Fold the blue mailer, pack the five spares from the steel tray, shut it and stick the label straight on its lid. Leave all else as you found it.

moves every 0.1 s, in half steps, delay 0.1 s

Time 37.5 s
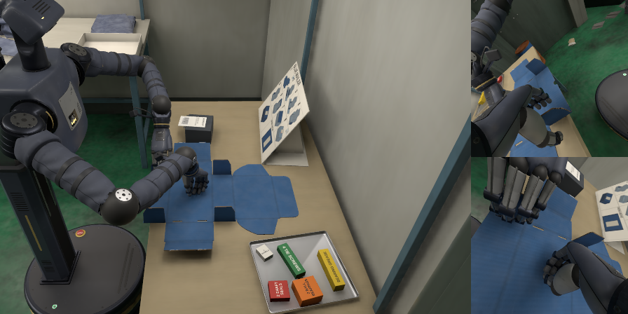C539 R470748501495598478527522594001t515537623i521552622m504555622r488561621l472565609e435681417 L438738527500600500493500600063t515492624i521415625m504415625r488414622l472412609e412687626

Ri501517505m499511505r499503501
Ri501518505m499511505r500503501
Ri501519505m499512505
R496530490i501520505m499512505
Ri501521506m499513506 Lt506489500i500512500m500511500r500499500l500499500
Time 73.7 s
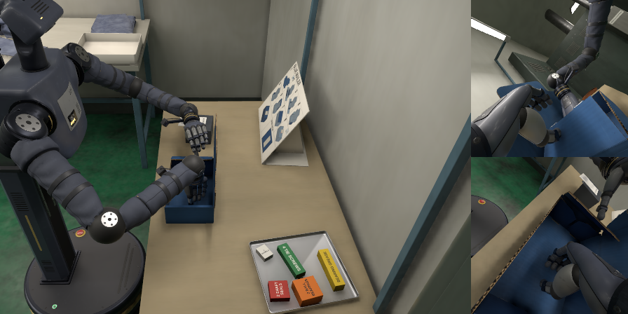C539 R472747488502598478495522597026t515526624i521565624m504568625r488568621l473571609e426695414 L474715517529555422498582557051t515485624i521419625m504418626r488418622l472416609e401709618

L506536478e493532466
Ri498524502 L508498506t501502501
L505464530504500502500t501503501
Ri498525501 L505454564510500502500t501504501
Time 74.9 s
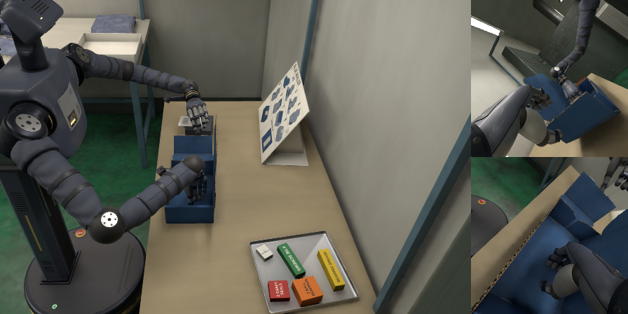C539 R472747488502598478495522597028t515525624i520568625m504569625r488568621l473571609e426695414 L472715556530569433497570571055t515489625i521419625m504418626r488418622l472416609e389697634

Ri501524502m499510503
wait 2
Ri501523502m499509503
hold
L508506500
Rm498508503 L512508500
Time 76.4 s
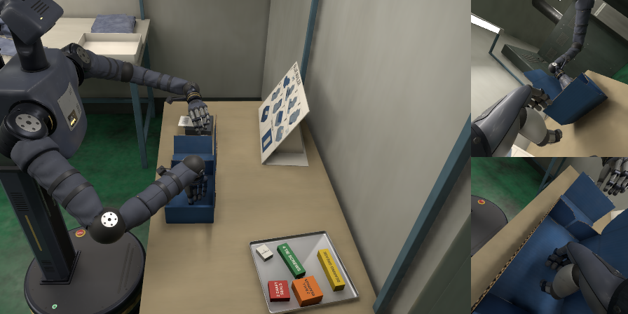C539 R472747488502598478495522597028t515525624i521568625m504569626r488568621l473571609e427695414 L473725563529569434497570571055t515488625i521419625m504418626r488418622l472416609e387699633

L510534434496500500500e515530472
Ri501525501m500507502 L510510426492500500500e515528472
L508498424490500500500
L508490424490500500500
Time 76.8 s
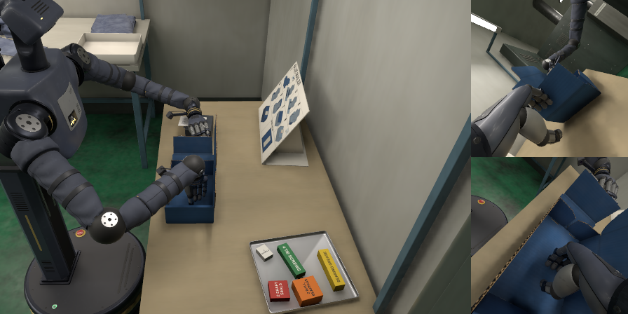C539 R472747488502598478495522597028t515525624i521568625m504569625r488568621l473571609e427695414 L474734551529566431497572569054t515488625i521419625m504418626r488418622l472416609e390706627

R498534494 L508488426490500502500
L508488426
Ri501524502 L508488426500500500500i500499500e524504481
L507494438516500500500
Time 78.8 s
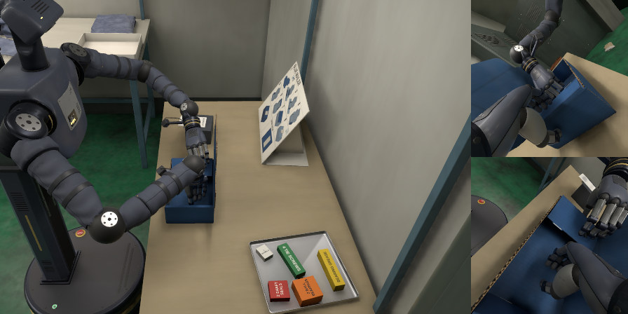C539 R472747488502598478496522597028t515525624i521568625m504569625r488568621l473571609e426695414 L475735524527590465496537593052t515488624i521418625m504423626r488423622l472421609e413690623

Ri500524502m500503502 L504524500522500503500
L504524500520500502500t501494500i500504500m500502500r500503500l500502500
L506522500518500502500t501495500i500504500m500503500l500503500
L506518500516500500500i500504500r500503500l500503500
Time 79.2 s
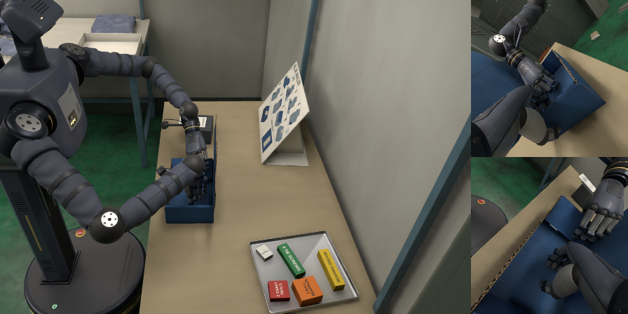C539 R472747488502598478496522597027t515525624i521567625m504569626r488568621l473571609e426695414 L475740524527594481496521598043t515481624i521422625m504423625r488425622l472423609e419685620

L506518502514500500500t501494499i500505499m500503500r500503500l500503500
L504518502514500500500t500493499i500505499m500503500r500503500l500503500
Rm501503501 L504518504512500502500t500492499i500505500m500503500
L506514504512500500500t500492499i500505500m500503500r500502500l500502500
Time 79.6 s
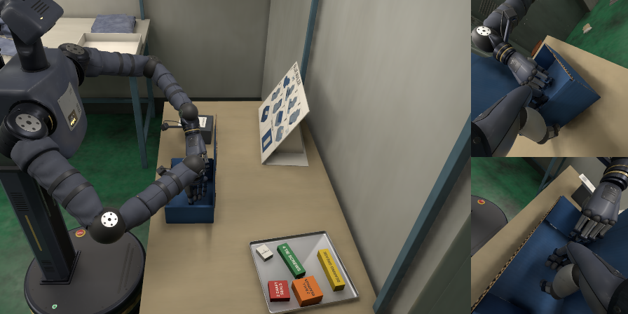C539 R472746488502598478496522598028t515525624i521567625m504569626r488568621l473571609e427695414 L475743525527596492495510599034t515476623i521427624m504427625r488429622l472427609e421684618

Ri500525501 L506512504508500500500t501492499i500506500m500504500r500503500l500502500
L504512504506500500500t501491498i500507499m500505499l500503500
Rm500502501 L504514506506500500500t501490498i500508499m500505499r500503500l500503500
Ri500525501 L504514506504500498500t502489497i500509498m500505499l500503500
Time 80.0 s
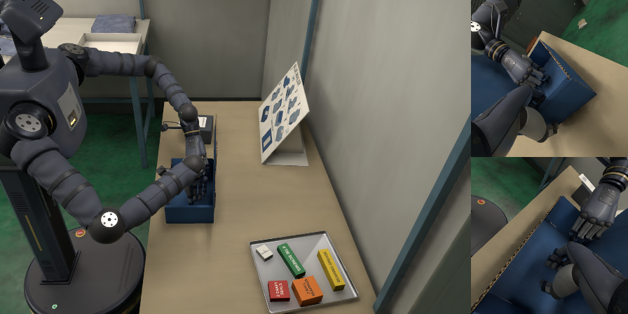C539 R472746488502598478496522598028t515525624i521568625m504569626r488568621l473571609e427695414 L475744526527596497495504600027t515472623i521430625m504430625r488432622l472430609e422683617

L504512506502500498500t502489498i500509498m500505499r500502500
L504510508500500498500t502489497i500510498m500505499r500503499l500502500
Ri501526501 L504508506500500496500t502488497i500510498m500506498
Rm499502500 L504506506500500496500t502488497i500511497m500507498r500505498l500502500
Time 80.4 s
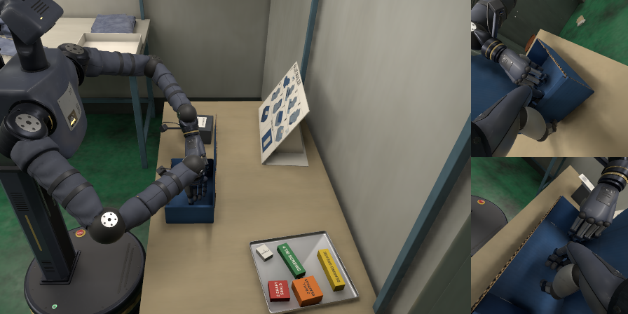C539 R472746488502598478496522598028t515525624i521568625m504569626r488568621l473571609e426695414 L474744527529596499496502600021t514468622i521432625m504432625r488434622l472433609e422683618

L504504506498500496500t503487497i499512497m500507498r500504499
Rm499501500 L504504504498500496500t503487496i499513497m501508498
L504502502498500496500t503486495i499514496m501509497l500501500
L504502502500500494500t503485495i500515496m501509497r500504499l500502500
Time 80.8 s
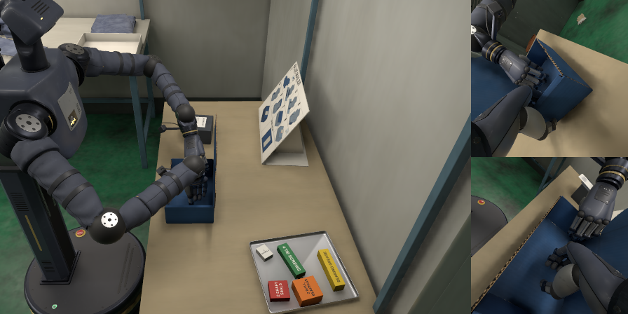C539 R472747488501598479496522598028t515525624i521568625m504570625r488568621l473571609e426695414 L474745527532595499496503600017t514466622i521433625m504433625r487435622l472435609e421683619

L504504502500498486500t503483495m500510497
Ri500527501m500500501 L504506502502498478500t503482494i499515495r501504499
L504506502505500472500t504480493i499516495m500510496r501504499l501501500
L504508502505500468500
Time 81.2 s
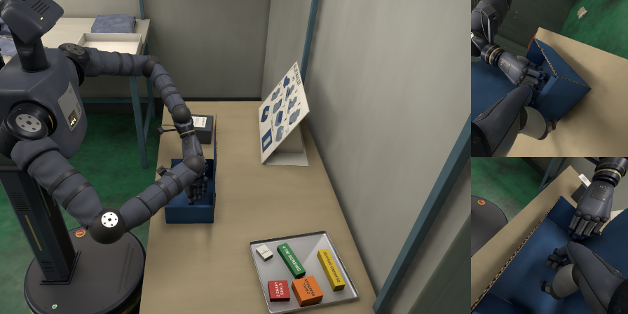C539 R472747488501598478496522598028t515525624i521568625m503569625r488568621l473571609e427695414 L474745528542591500496502600014t514464622i521435625m504435625r487437621l472437609e419685620

Rm501500500 L506508502503498470500t504479492i499517495m500511496r500504499l500502500
L508506500503498476500t504478491i499517494m500510496
Rm501500500 L510506500502500486500t504477490i499517494m500510496r500503499l500502500
L510504500500500494500t504475490i499517494m501510496r500503499
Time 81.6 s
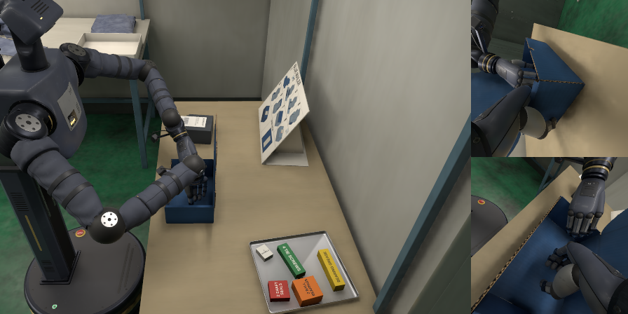C539 R472747488502598478496522598028t515525624i521568625m504569625r488568621l473571609e427695414 L474745528559581503495500600011t515463622i521437625m504438625r488439621l472439609e414691621

Ri501528500 Lt504474489i499517494m501510496r500503499
Rm499500500 Lt504473488i498518493m501511495r500503499l500501500
hold
Rm499500500 L510504500
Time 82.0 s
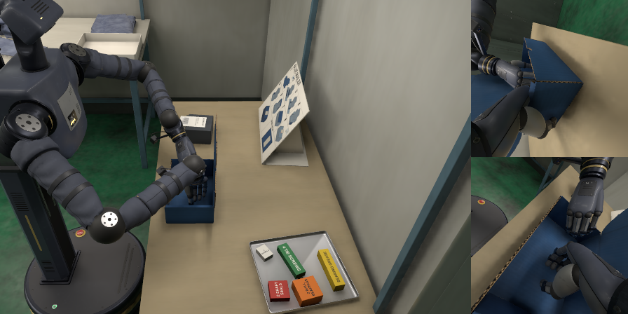C539 R472747488502598478496522597028t515525624i521568624m504568625r488568621l473571609e427695414 L474745528561579503495500600009t515463622i522439624m505439625r488440621l472440609e414691621

L510506500t504476489i500516494m500510495
Ri502527502 L510512500498500496500t504479492i500514495m500509496
Ri502526502 L510522500498500494500t503482493i500513496m500508496
Rm500501501 L508530500498500494500t503484494i499511496r500502500
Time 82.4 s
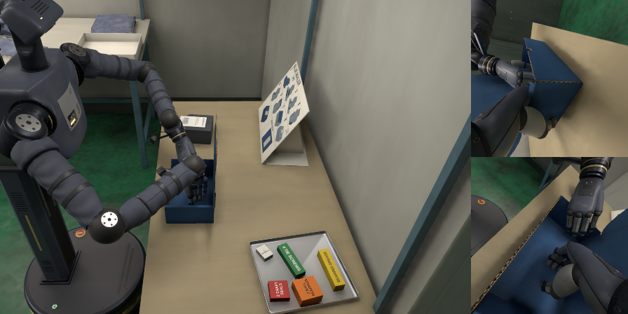C539 R472747488502598478496522597028t515525624i521569624m504568625r488568621l473571609e426695414 L474745528562578503496500600009t515463623i521439624m504439625r488440621l472440609e413692622

Ri501525502 L508538502500500494500t503482493i499509497m500505498r500501500
Ri501524502 L508544502500500492500t503482494i499507498m500503499r500501500
L508548504500502492500t503483494i500505498
Ri502523502m501500500 L508548504
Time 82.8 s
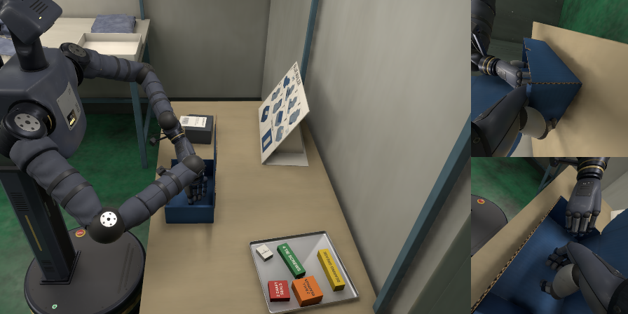C539 R472746488502598478496522597028t515525624i521569625m504568626r488568621l473571609e427695414 L474745527564577503494501600007t514464623i520443623m504442623r488441621l472440609e412694621

Lt503483494i500502499
Lt504484494
hold
Lt504484495
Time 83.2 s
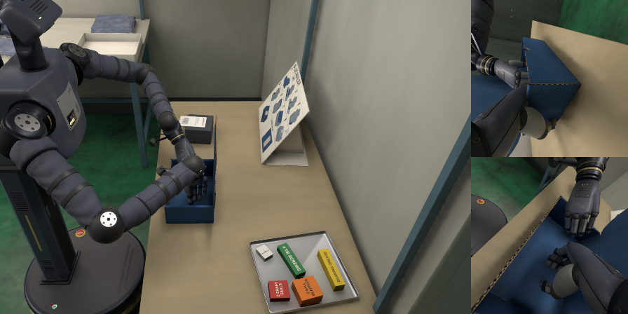C539 R472747488502598478496522598028t515525624i521568625m505568626r488568621l473571609e427695414 L474746527564577503494501600006t513465623i520445623m504443623r488442621l472440609e412694621

hold
Rt500497500i502527501m499503500r500504500l500503500 L510540504t503488497i500501500
R500526496i502528501 L510530504500504494500t501496499
R500518496 L510520504500504496500t500501500i500499500m500499500r500499500l500499500
R500514498i502528500m500501500 L510512502t500502500i500498500m500497500r500497500l500497500
R498508500 L510504504500502496500t500502499i500496500m500496500r500496500l500496500e500494504
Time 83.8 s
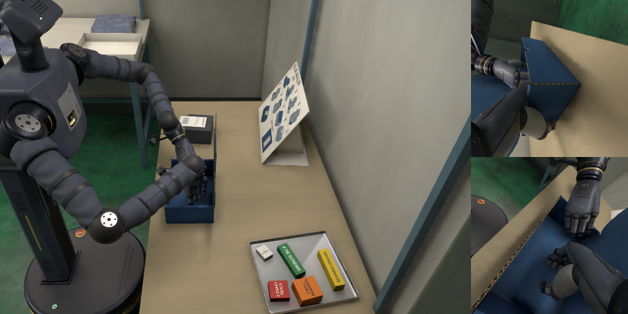C539 R472746487502597478496522597033t515523624i521570626m504571626r488572621l473573609e427695414 L474746527562578503495500600008t512467623i520445623m504443623r488442621l472440609e413693621

R498490502 L510492506496502506500t500503499i500495500m500495500r500495500l500495500
R500470502 L510480506492502518500t501509500i500490501m500490501r500490501l500490500
R502448502i500501500 L508462504491502528500t502508502i500490502m500490502r500491501l500490500
R498432500i498481500 L506444500495500536500i501492502
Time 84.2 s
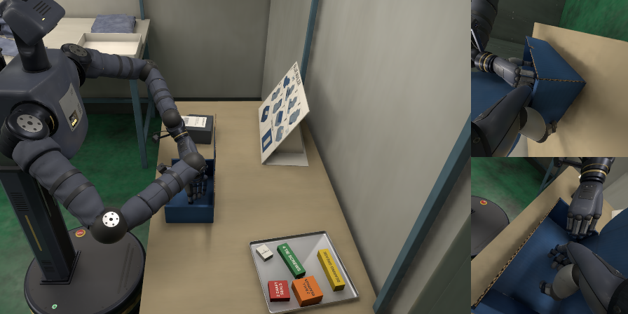C539 R472743487501597476495524597046t515523624i523595626m504571626r488572621l473574609e427694414 L476744528557582501495502600019t513471623i520438623m504436623r488435621l472433609e415688622

R498418496i498478500 L506424498501500546500t501502501i501496501m500497501r500497500
R498412494500502500500i499484499 L502412500503502550500t501501500
R496434484502512500500 L477428525503498540500i500498500m500499500
R491464472506524500500 L449456555501494526500
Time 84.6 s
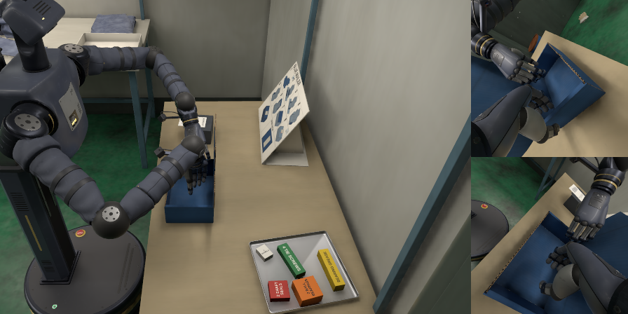C539 R472726487501597476496524597035t515522624i521574626m504571626r488572621l473574609e430687412 L476730528530595500495502600032t515477624i521430625m504430625r488428622l472426609e423673620

R485484460508534498500 L426478580500490514500
R483492454508538498500 L416488592500488510500
R483496450508538498500 L412494596500486510500
R483498450508538498500e445488443 L414494594500486510500
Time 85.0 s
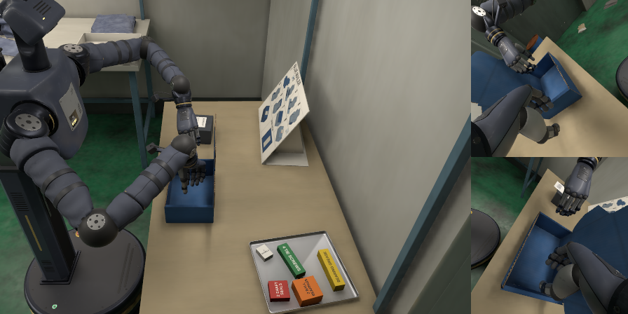C539 R469721479497598481518519597034t515522624i521572625m504571626r488572621l473574609e423686403 L462723543517599501488501599034t515477624i521428625m504429625r488428622l472426609e411668633

R483498452508538498500e443486445 L414494594500488508500
R483496452508540498500e441484447 L414494594500488508500
R483496450508540496500 L412494596498488510500
R483496450508538494500 L412494596498488510500
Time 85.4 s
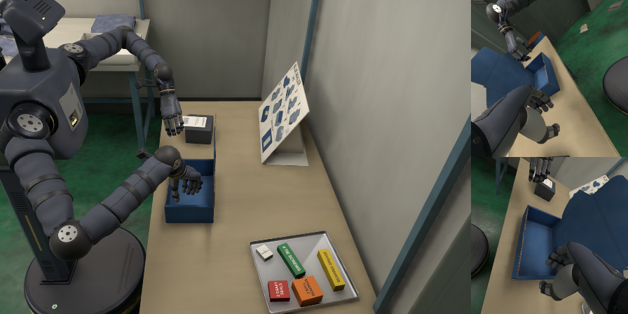C539 R466720469495599489545513588034t515522624i521572625m504571626r488572621l473574609e411683391 L443721563511599502479500598034t515477624i521428625m504429625r488428622l472426609e385663647

R483496452506538494500 L412494596500486508500
R483496452506538494500 L414494594500486508500
R483496452506538494500 L414494594498488508500e360462481
R483496454506536494500 L418496592498490510500e373472471
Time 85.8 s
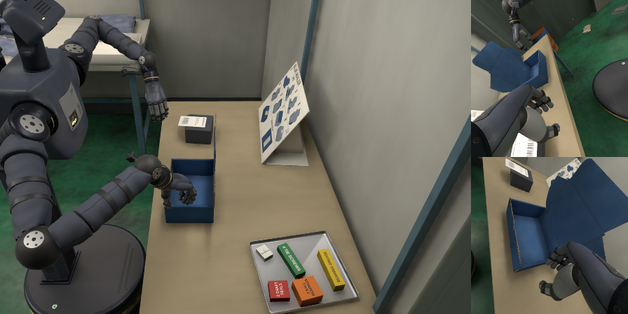C539 R462719459497600495569506572034t515522624i521572625m504571626r488572621l473574609e398678381 L424719584505600501469501595034t515477624i521428625m504429625r488428622l472426609e353654649

R487498462504530496500 L432496574500490508500
R491500472504522496500 L451498555500492506500
R496500486502512498500 L475500529
R500502494 L494500512
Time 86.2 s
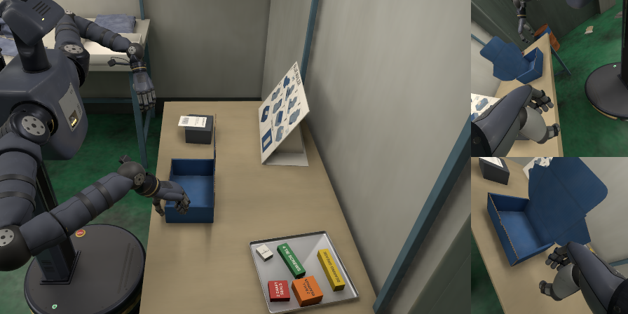C539 R459718451500600500584500555034t515522624i521572625m504571626r488572621l473574609e387671376 L410718599501600500462501593034t515477624i521428625m504429625r488428622l472426609e331649643

hold
hold
hold
hold
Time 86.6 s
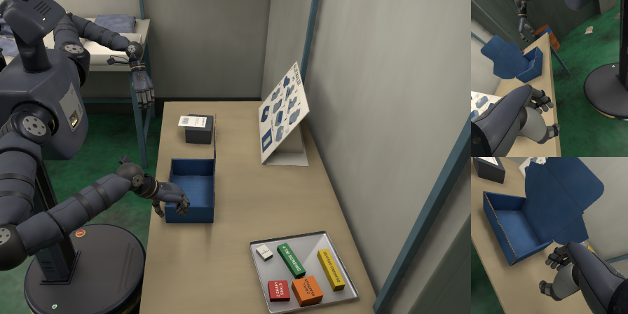C539 R459718450500600500585500553034t515522624i521572625m504571626r488572621l473574609e386670376 L409718601500600500462500593034t515477624i521428625m504429625r488428622l472426609e329649643

L498500500
L494500500
R498500500 L494498500
L496498500
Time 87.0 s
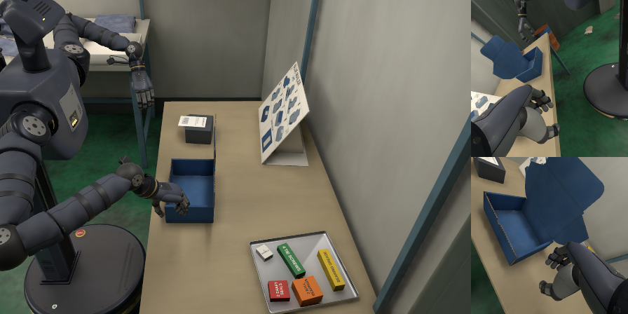C539 R459718450500600500584500554034t515522624i521572625m504571626r488572621l473574609e386670376 L408718601500600500462500593034t515477624i521428625m504429625r488428622l472426609e329649643

hold
hold
hold
B497500496
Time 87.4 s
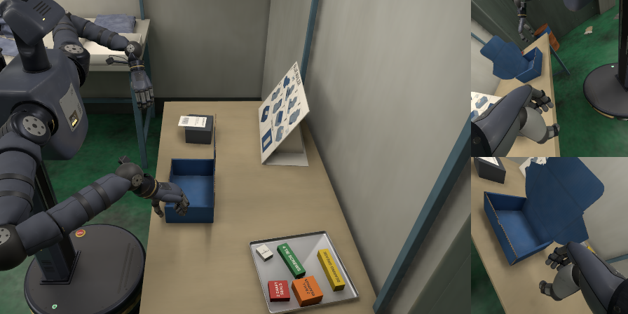C539 R459718450500600500584500554034t515522624i521572625m504571626r488572621l473574609e386670376 L408718601500600500462500593034t515477624i521428625m504429625r488428622l472426609e328648642

B490500483
B480501466
R494498496 L496498498 B470501449
B464502440
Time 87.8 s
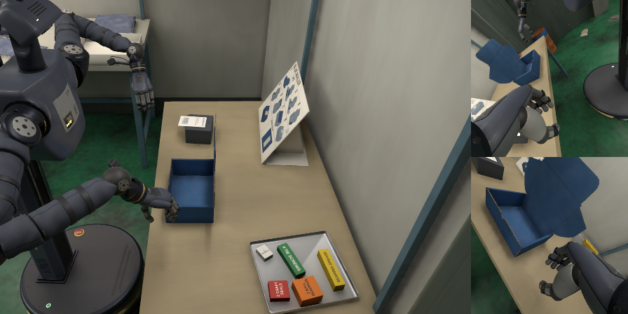C539 R449718442500600500588501548034t515522624i521572625m504571626r488572621l473574609e375670374 L409718596500600500469500595034t515477624i521428625m504429625r488428622l472426609e331648643

L496498498 B461502435
B462502437
L502502502 B467502446
B475501459
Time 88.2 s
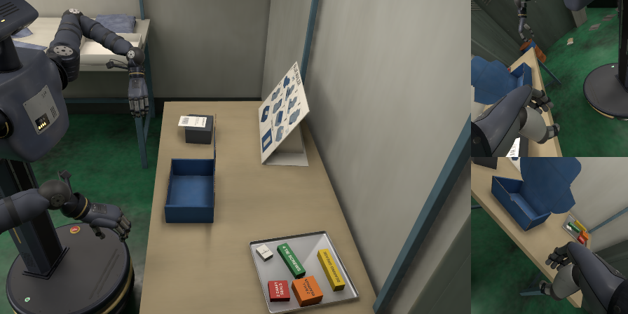C539 R418718425500600500595500531034t515522624i521572625m504571626r488572621l473574609e334670372 L407718584500600500487500599034t515477624i521428625m504429625r488428622l472426609e340648645

B486501477
L502502501 B498500489
R507502502 B512500486
B526500470
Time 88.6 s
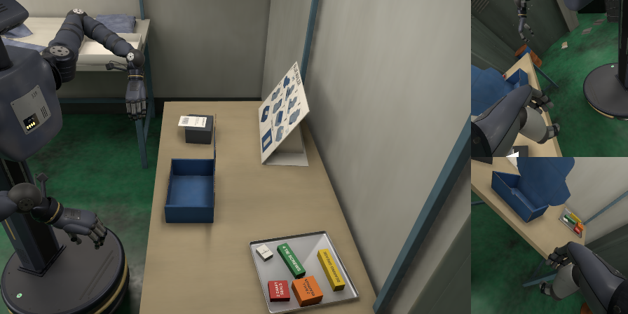C539 R407718420500600500597500524034t515522624i521572625m504571626r488572621l473574609e315670373 L407718580500600500493500600034t515477624i521428625m504429625r488428622l472426609e344648645

R505504496 B540499453
B550497439
L506500493 B556497432
B558496431
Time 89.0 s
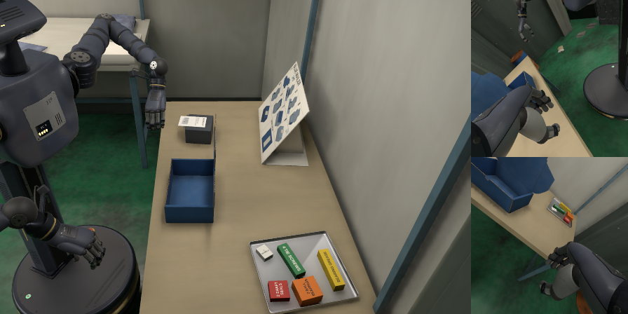C539 R410718402500600500600500510034t515522624i521572625m504571626r488572621l473574609e312670370 L433718560500600500508500600034t515477624i521428625m504429625r488428622l472426609e374648636

B556497435
B550497442
B539498454
B526499468
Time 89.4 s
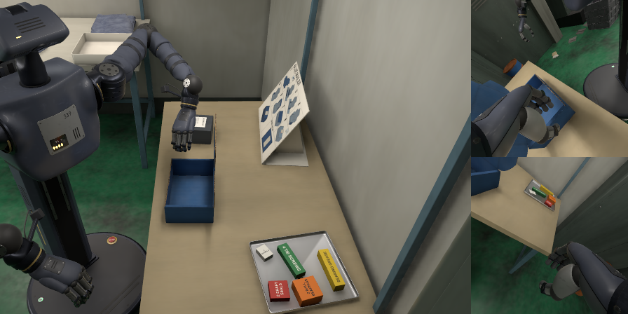C539 R409718379500600500600500491034t515522624i521572625m504571626r488572621l473574609e307670366 L461718530499600500526500596034t515477624i521428625m504429625r488428622l472426609e419649614

L495498506 B512499488
R498496507 B505500504
B505500517
R501498502 L500500503 B509500529
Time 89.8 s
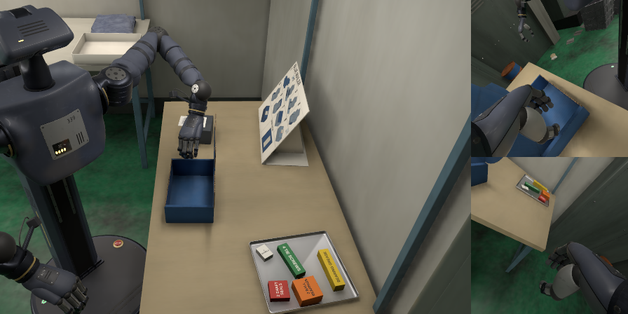C539 R410718375500600500599500488034t515522624i521572625m504571626r488572621l473574609e306670364 L465718524500600500529500596034t515477624i521428625m504429625r488428622l472426609e431648606

R505502496 L503502498 B514500541
L502502499 B518500552
R503500501 B521501561
B524501568
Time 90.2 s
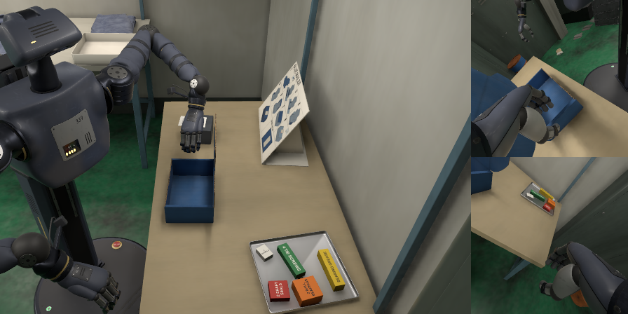C539 R430718378500600500600500501034t515522624i521572625m504571626r488572621l473574609e325670356 L466718534500600500517500599034t515477624i521428625m504429625r488428622l472426609e422648610

R502500503 B526501573
B527502577
L500500500 B528502581
L499500503 B528502580
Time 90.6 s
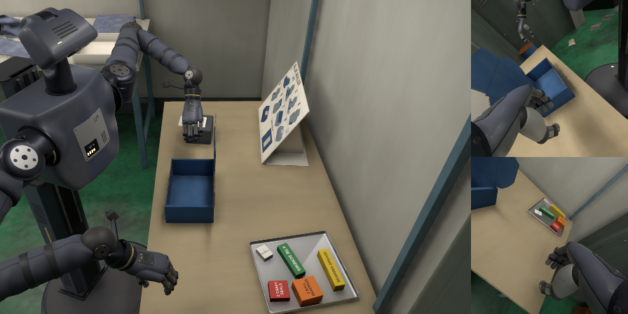C539 R463718391500600500597500523034t515522624i521572625m504571626r488572621l473574609e365671346 L464718550500600500495500600034t515477624i521428625m504429625r488428622l472426609e405648615

B527502577
B525502574
B524502567
B521501558
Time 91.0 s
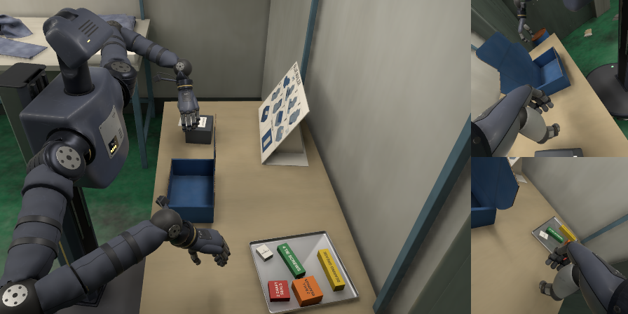C539 R493718411500600500590500544034t515522624i521572625m504571626r488572621l473574609e408671344 L458718566500600500472500596034t515477624i521428625m504429625r488428622l472426609e386648616

B517501548
B513501538
R496498498 L498498498 B510501527
L500498498 B506500514
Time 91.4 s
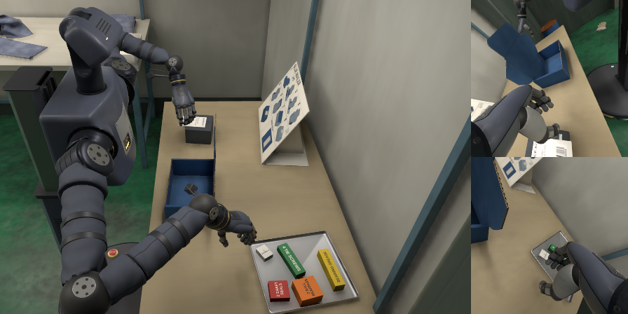C539 R509718426500600500583500556034t515522624i521572625m504571626r488572621l473574609e436671349 L453718575500600500460500591034t515477624i521428625m504429625r488428622l472426609e373648614

R498500496 L502500498
hold
hold
hold
